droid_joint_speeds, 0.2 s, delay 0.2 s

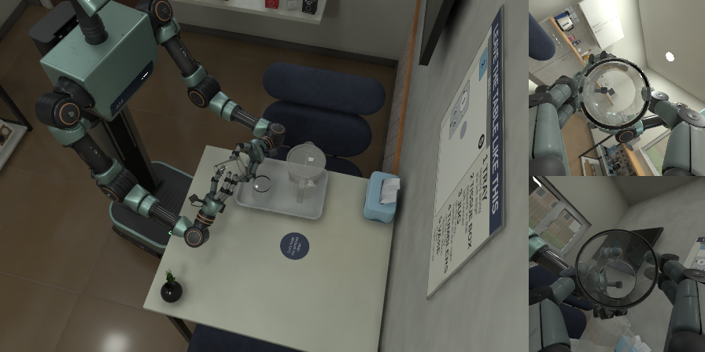R joints 18 4 63 127 -93 -52, 521 -75 298, 5 83 55, 70 -43 58, 72, tips 0 -46 145, 12 43 147, -12 45 146. L joints 30 -6 56 103 -95 56, 540 -40 297, -12 -94 31, -47 33 82, 64, tips 0 39 145, 12 -41 146, -12 -43 146. Torso joints 742. Base. Camera 1014 -689 1580, -25 44 -86, 88 47 -1

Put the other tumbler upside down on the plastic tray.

[-0.06, 0.05, 0.09, 0.05, 0.00, 0.03, 0.28, 0.000, -0.037, 0.000, 0.000, 0.028, 0.000, 0.000, 0.018, 0.000, 0.00, 0.00, 0.01, 0.00, 0.00, 0.00, 0.61, 0.000, 0.000, 0.000, 0.000, 0.000, 0.000, 0.000, 0.000, 0.000, 0.000, 0.000, 0.000, 0.00]
